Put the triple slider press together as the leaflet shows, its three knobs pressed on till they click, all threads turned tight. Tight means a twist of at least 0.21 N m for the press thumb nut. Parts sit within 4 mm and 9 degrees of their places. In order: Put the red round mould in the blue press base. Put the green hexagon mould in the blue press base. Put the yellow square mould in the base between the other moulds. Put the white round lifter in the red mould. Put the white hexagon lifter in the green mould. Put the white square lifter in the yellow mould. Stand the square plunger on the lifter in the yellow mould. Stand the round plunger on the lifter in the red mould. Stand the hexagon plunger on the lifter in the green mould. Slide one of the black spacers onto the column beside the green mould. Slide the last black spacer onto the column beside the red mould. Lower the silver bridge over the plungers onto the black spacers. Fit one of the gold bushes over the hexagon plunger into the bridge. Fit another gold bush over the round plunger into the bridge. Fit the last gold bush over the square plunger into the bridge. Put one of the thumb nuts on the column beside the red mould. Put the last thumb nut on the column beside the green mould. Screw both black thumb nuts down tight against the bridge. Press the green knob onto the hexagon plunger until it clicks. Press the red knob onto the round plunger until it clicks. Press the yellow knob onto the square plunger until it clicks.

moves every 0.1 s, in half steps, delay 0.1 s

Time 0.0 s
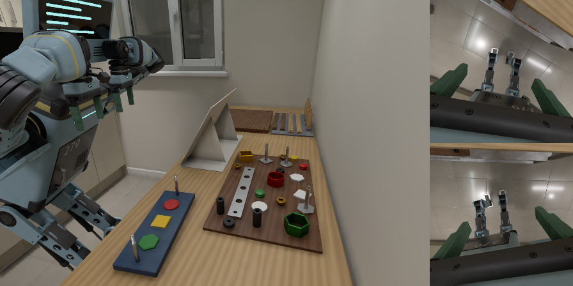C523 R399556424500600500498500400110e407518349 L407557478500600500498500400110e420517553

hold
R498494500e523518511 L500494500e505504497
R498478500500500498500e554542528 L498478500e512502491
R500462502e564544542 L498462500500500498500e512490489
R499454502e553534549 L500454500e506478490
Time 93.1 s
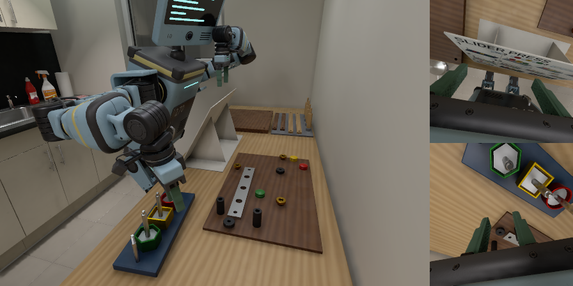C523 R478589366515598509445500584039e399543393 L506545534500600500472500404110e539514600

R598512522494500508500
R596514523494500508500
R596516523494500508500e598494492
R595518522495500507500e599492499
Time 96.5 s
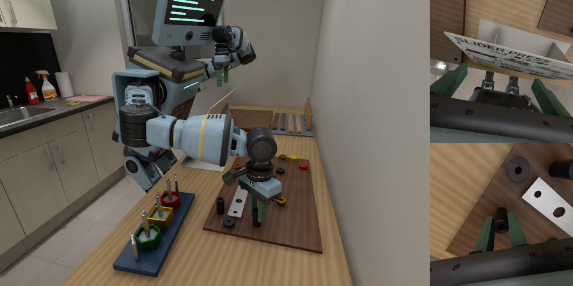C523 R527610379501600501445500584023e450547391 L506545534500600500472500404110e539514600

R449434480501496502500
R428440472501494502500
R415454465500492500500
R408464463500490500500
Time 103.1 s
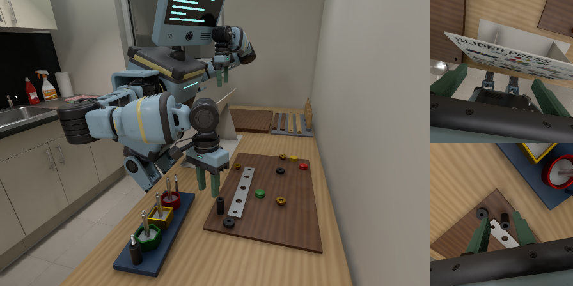C523 R496594385501600501427501568039e416543389 L506545535500600500472500404110e539514600

R534534531
R517522514
R505514506
hold
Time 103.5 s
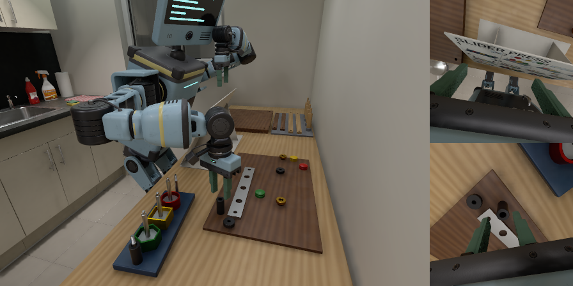C523 R502601391501600501427500568039e424544388 L506545535500600500472500404110e539514600

hold
hold
R498508501
R497520503
R496528501
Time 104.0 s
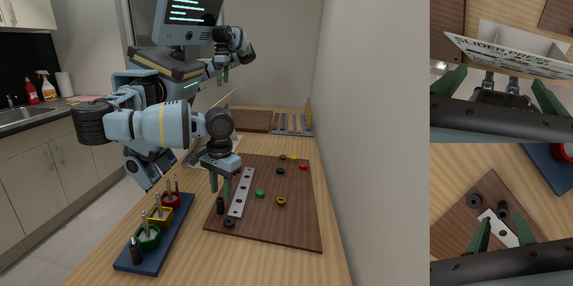C523 R502602392501600501427500568039e424544388 L506545535500600500472500404110e539514600

R497530500
R500526500
R500520500
R500516500
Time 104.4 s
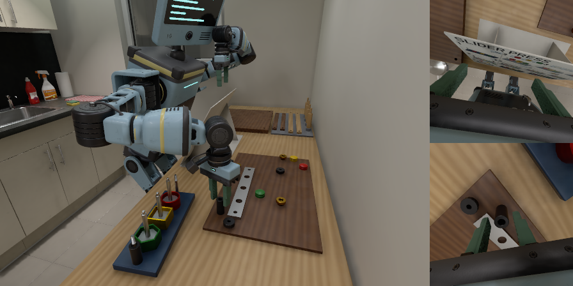C523 R502608392501600501427500568039e424545388 L506545535500600500472500404110e539514600

R500514500
hold
hold
R500500500500500500479
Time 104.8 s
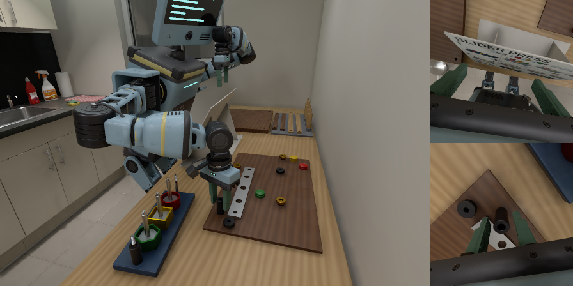C523 R502610392501600501427500568039e424546388 L506545535500600500472500404110e539514600

hold
hold
hold
hold
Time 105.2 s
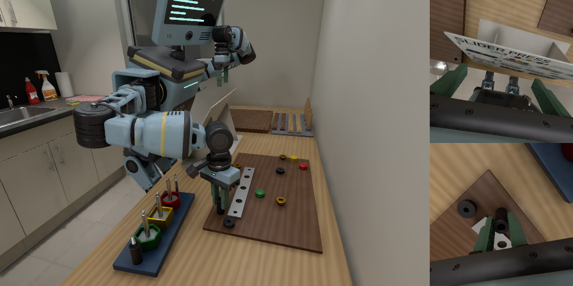C523 R502610392501600501427500568023e424546388 L506545535500600500472500404110e539514600

hold
R500486500
R498468501
R490444506
R478426514
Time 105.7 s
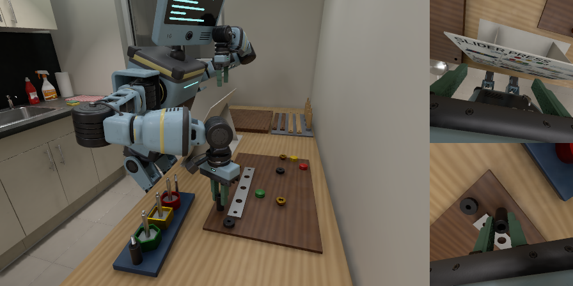C523 R501606392501600501427500568023e424545388 L506545534500600500472500404110e539514600

R458424525
R442428531
R432442537503500500500
R424452544
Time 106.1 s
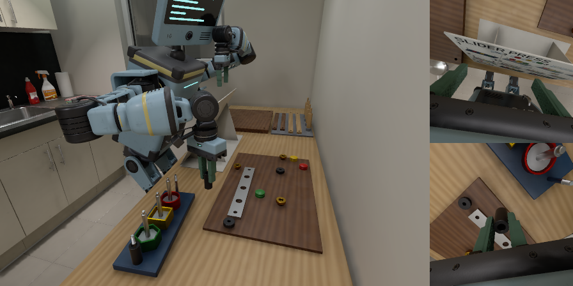C523 R491589397501600500427501568023e415543389 L506545535500600500472500404110e539514600

R418462546
R418472546e429508519
R424490544e436514523
R433506539e440512525
